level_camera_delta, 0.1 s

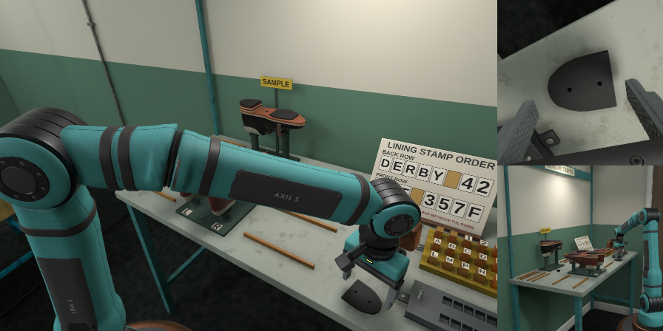R 216 566 388, -1 100 0, -66 -1 75, 87. Camera 611, -4 52 85, 100 7 0

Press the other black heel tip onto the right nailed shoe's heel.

R500524500500500499500
